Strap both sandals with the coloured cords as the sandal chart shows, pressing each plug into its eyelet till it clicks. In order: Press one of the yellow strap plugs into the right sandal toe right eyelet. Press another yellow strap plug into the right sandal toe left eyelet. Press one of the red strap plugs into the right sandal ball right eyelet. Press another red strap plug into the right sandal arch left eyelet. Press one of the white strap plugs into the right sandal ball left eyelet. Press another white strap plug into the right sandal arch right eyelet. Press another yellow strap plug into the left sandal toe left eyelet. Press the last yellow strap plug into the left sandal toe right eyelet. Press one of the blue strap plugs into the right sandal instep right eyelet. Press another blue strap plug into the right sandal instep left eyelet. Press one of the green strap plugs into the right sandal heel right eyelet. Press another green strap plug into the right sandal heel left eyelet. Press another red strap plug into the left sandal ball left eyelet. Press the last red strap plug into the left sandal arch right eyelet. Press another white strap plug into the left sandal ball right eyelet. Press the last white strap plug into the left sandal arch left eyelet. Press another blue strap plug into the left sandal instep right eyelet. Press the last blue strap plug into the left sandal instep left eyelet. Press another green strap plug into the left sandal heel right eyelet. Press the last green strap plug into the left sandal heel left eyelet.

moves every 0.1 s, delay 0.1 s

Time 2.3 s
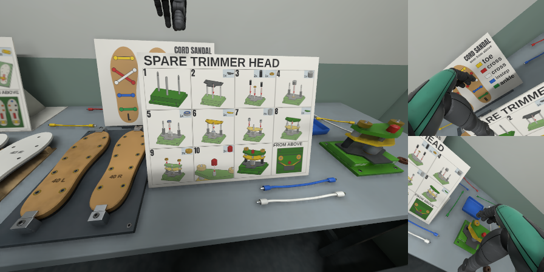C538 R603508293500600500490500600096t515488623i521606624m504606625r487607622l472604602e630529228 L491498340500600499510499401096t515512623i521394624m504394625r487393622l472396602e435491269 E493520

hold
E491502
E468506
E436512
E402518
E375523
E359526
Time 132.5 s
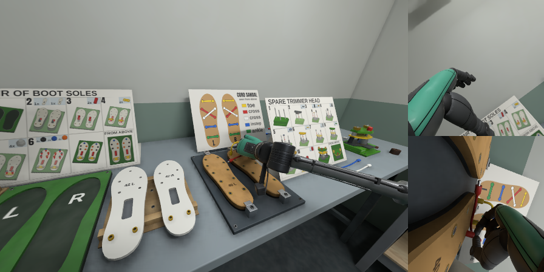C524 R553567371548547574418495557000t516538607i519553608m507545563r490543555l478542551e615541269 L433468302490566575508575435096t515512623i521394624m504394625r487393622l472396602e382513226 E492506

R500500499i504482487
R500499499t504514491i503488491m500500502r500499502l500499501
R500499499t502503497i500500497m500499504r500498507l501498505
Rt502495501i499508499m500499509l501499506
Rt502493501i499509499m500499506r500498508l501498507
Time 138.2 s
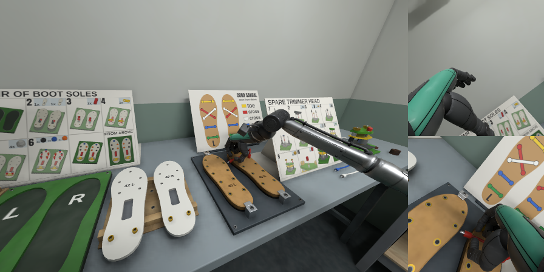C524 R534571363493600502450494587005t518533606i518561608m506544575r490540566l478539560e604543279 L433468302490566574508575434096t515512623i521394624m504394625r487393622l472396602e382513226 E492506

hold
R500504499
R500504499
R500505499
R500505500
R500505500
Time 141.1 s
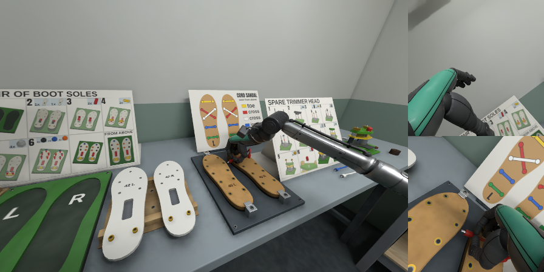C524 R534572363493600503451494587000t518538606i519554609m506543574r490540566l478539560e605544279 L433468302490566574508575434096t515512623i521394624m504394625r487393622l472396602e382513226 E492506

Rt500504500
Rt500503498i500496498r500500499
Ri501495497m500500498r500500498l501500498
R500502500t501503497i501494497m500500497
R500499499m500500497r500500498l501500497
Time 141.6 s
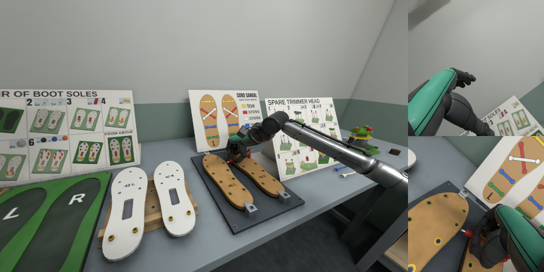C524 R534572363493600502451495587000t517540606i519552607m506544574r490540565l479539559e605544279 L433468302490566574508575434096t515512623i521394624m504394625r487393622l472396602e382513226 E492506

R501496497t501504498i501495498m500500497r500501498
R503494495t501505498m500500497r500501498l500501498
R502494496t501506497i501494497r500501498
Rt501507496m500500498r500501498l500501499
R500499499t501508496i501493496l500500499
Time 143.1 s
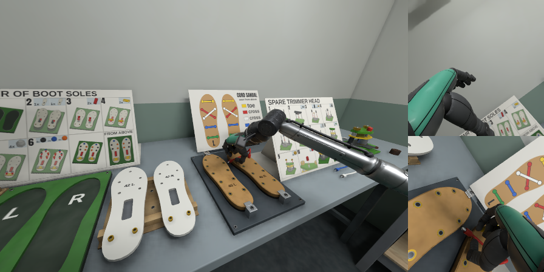C524 R534571363512597519438492578008t518530607i518564608m506543574r490540565l478540558e605543278 L433468302490566574508575434096t515512623i521394624m504394625r487393622l472396602e382513226 E492506

Rl501499501
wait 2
R500501500
R500502500
R500503500
R501503500
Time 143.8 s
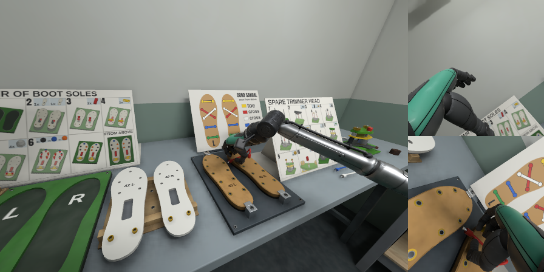C524 R534571363512597519438492578008t517530606i518564608m506543574r490540566l479539559e605543278 L433468302490566574508575434096t515512623i521394624m504394625r487393622l472396602e382513226 E492506

R501503499
R500503499
R500503500
R500503500
Rt500501500
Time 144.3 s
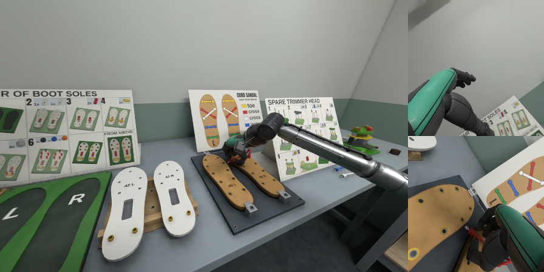C524 R534573363512597519438492578008t517530606i518564608m506543574r490540566l479539559e605543278 L433468302490566574508575434096t515512623i521394624m504394625r487393622l472396602e382513226 E492506

R500500500
hold
Rt501500501
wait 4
R500501500500499501500t500502500i500498500
Rt500504500i500496500
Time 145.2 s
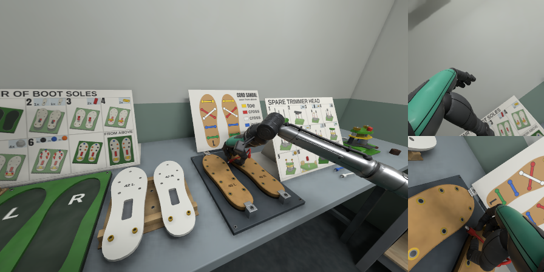C524 R534573363512597519438492578008t517531606i518564608m506543574r490540566l479539559e605544278 L433468302490566574508575434096t515512623i521394624m504394625r487393622l472396602e382513226 E492506

hold
Ri500496500
Rt500502500i500496500
hold
Rt500502500i500496500
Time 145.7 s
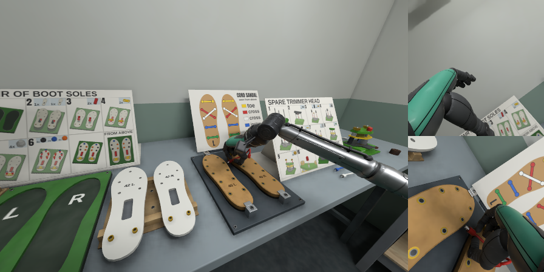C524 R534573363511598519437492578002t517535606i518559608m506543574r490540566l479539559e605544278 L433468302490566574508575434096t515512623i521394624m504394625r487393622l472396602e382513226 E492506

Rt500502500i500496500
Rt500502500i500496500
Rt500503500i500501499
Ri500501499
Rt500503500
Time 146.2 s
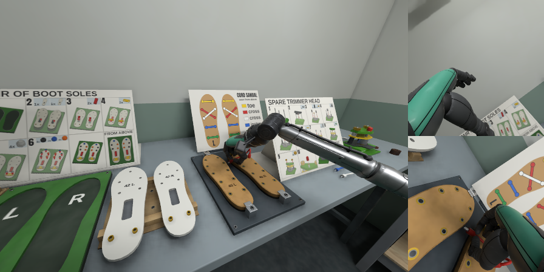C524 R534573363511598519438492578000t517537606i519556608m506543574r490540566l479539559e605544278 L433468302490566574508575434096t515512623i521394624m504394625r487393622l472396602e382513226 E492506

Rt500503500
Rt500503500
Rt501504500
Rt501502499i501497499
Rt502508494i502491495m500500498r500500498l500500498
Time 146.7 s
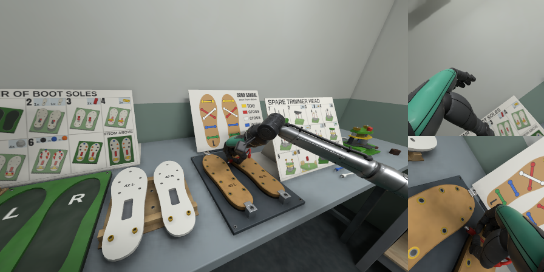C524 R534573363511598519438492578000t517541606i518557608m506543574r490540566l479539559e605544278 L433468302490566574508575434096t515512623i521394624m504394625r487393622l472396602e382513226 E492506

Rt503514490i503485491m500500497r500500497
Rt503517488i503483489m500500497l501500497
R500497500t502513492i502487493m500500497r500500497
R500494500t501509495i501491496m500500497r500500497l501501498
R502490498t501508495i501492496m500500497l500500498
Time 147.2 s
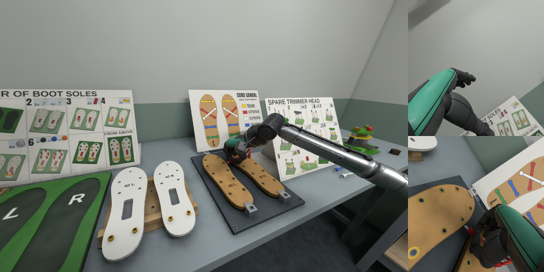C524 R534573363511598519438492578000t518541606i519556607m506544570r490540562l479539556e605543278 L433468302490566574508575434096t515512623i521394624m504394625r487393622l472396602e382513226 E492506

R503490496m500500497r500500497l500500498
R503493496m500500497l500500498
Rm500500497r499500497l500501498
Rm500500497l500501498
R500499500r500501498
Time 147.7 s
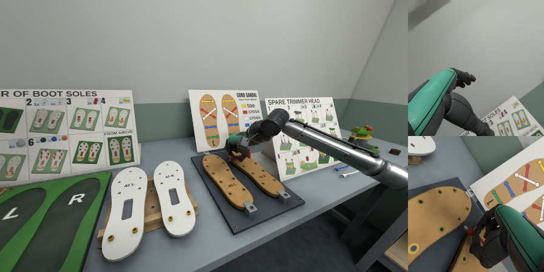C524 R535570362511598519438492578000t517541606i519556608m507544566r490540559l479540553e606543277 L433468302490566574508575434096t515512623i521394624m504394625r487393622l472396602e382513226 E492506

R500497500m500501498l500501499
R500487499502499499500l500501499
R501477499504497496500m500501499r499501499
R502478498508494493500
R502486497510492490500r499501499
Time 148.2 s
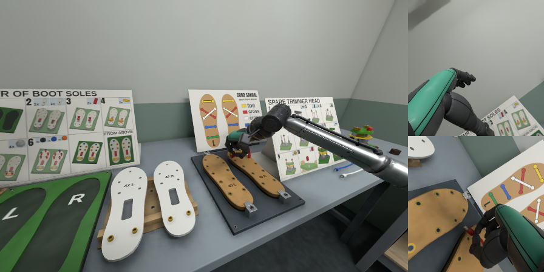C524 R536565361513597522436491576000t517541606i519556608m507545563r490541557l478541551e606541277 L433468302490566574508575434096t515512623i521394624m504394625r487393622l472396602e382513226 E492506

R503493496511490488500r500502499
R503495496512490488500
R503496496512490488500
R503497496512490488500
R503497496512490488500
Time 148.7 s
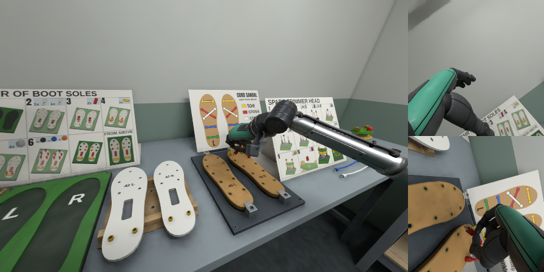C524 R537560361526586544423492563000t517541606i519556608m507545563r490543556l478541551e609540275 L433468302490566574508575434096t515512623i521394624m504394625r487393622l472396602e382513226 E492506

R504497496512490488500
R504497497512490488500
R504497497512490488500
R504497496512491488500e509497490
R504497496512490488500
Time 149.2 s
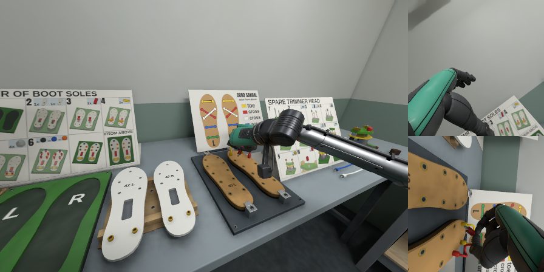C524 R540558360533568566412498547000t517541606i519556608m507545563r490543556l478541551e613541270 L433468302490566574508575434096t515512623i521394624m504394625r487393622l472396602e382513226 E492506

R504496497511490488500
R504497497511490489500
R504497497511491489500
R505498497510492490500
R503498498508493492500
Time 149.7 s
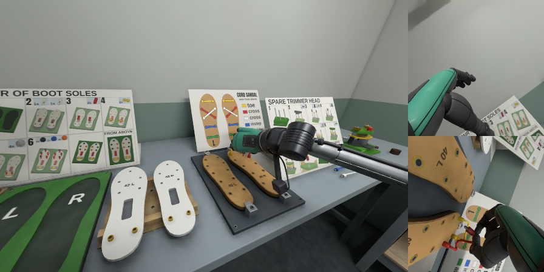C524 R542555359532545583406510532000t517541606i519556608m507545563r490543556l478541551e617540265 L433468302490566574508575434096t515512623i521394624m504394625r487393622l472396602e382513226 E492506

R502499499506495494500
R501499499
R501499499501499499500
R500499500
hold
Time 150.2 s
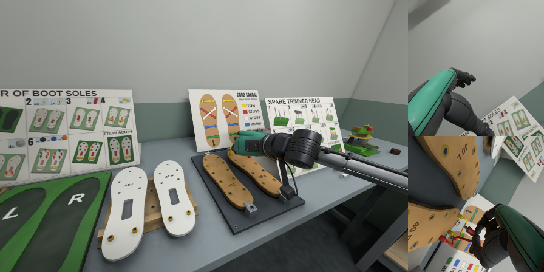C524 R543554358530535589405516526000t517541606i519556608m507545563r490543556l478541551e619541262 L433468302490566574508575434096t515512623i521394624m504394625r487393622l472396602e382513226 E492506

R500500500
R500505500500501501500
R501511500500501503500
R501518500500501504500
R501521501499502504500
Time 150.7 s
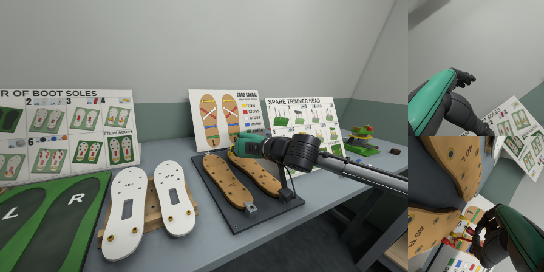C524 R543557359529535589404513526000t517541606i519556608m507545563r490543556l478541551e620541262 L433468302490566574508575434096t515512623i521394624m504394625r487393622l472396602e382513226 E492506

R501518501499502504500
R501514501500501503500
R501509500500500502500
R500506499
R501503498
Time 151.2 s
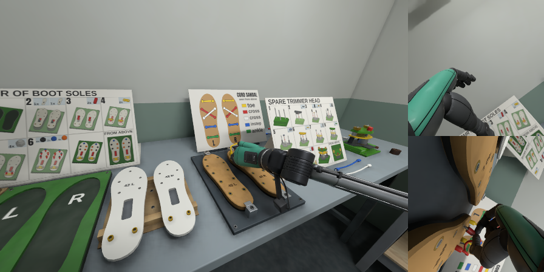C524 R543565359529537588404508528000t517541606i519556608m507545563r490543556l478541551e620544261 L433468302490566574508575434096t515512623i521394624m504394625r487393622l472396602e382513226 E492506

R501503498
R501502497t501506497i501494497
R500502497t501504498i501496498m500500502r500499502l500500501
R499502496m500499504r500499503l501499502
R498502495m500499505r500498504l501499503
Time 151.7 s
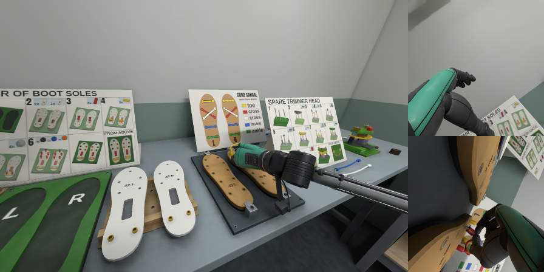C524 R544565358529537588404508528000t517541607i519556608m507545564r490543557l478541552e621544260 L433468302490566574508575434096t515512623i521394624m504394625r487393622l472396602e382513226 E492506

R498503493m500499504r500499503l501499503
R497504493m500500503r500499503l500499503
R497504494m500500502
R498505494m500500502
R499505496r500500501
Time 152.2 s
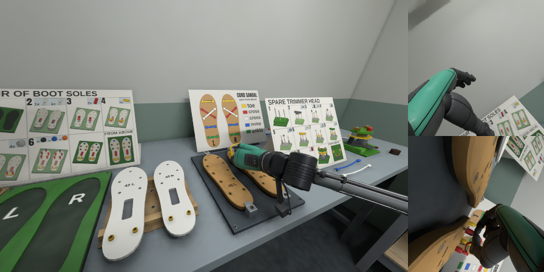C524 R542565356529537588404508528000t517541606i519556608m507543569r490541562l478540556e621545259 L433468302490566574508575434096t515512623i521394624m504394625r487393622l472396602e382513226 E492506

Rt501505497i501495497
Rt501506497i501494497
Rm500500499r500500499
Rt501507496i501493496l501500499
R501506500
R501508500t502508495i502492495m500500499
